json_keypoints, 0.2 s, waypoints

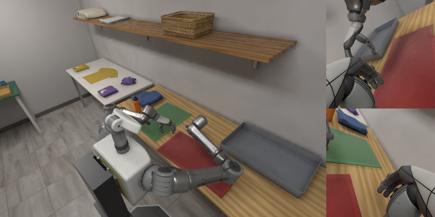R 645 -6 169, 7 6 -100, 73 67 10, 66, tips 12 10 134, 25 92 135, 7 92 135, -12 92 132. L 498 147 170, 7 -8 -99, -61 79 -11, 65, tips 12 -10 134, 25 -92 135, 7 -92 135, -12 -93 131. Base. Camera -189 -608 1131, 54 61 -58, 70 -71 -9
{"right": {"points": [636.4, -13.2, 288.8, 613.9, -34.4, 165.3, 676.5, 23.2, 173.5], "thumb": [11.9, 10.1, 134.0], "index": [25.2, 91.7, 135.1], "middle": [6.5, 91.9, 135.3], "ring": [-11.8, 92.4, 131.6]}, "left": {"points": [489.0, 156.8, 289.3, 471.7, 181.0, 165.5, 523.5, 113.6, 174.5], "thumb": [12.0, -10.2, 133.9], "index": [24.9, -91.9, 135.3], "middle": [6.5, -91.8, 135.0], "ring": [-11.6, -92.6, 131.2]}, "base": [0.0, 0.0, 0.000]}

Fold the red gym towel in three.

{"right": {"points": [639.1, 14.8, 280.9, 619.0, -9.7, 157.3, 674.4, 56.4, 165.6], "thumb": [12.1, 9.8, 134.0], "index": [25.2, 91.9, 135.1], "middle": [6.5, 91.3, 135.3], "ring": [-11.7, 92.0, 131.6]}, "left": {"points": [481.2, 163.6, 281.5, 466.2, 191.0, 157.9, 508.7, 116.1, 166.4], "thumb": [12.0, -9.2, 133.9], "index": [24.8, -91.4, 135.3], "middle": [6.6, -92.8, 135.0], "ring": [-11.5, -92.1, 131.2]}}
